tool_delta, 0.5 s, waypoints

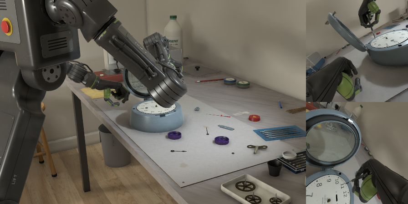R 46 426 1401, 11 99 5, 41 -9 91, 0, tips 18 35 106, 19 53 108, 7 45 63, -10 43 56, -22 42 51. L -152 528 1492, 36 93 -8, -88 31 -37, 3, tips 17 -34 107, 18 -60 107, 6 -43 74, -10 -40 66, -21 -39 59. Base. Camera 554, -1 33 94, 100 4 0

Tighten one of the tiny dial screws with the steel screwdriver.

R501502498492512395501t502513493i503487491m500500500r500500500l500500500 L500500501500500500501t500500500i500500500m500500499r500500500l500500500 B500500500
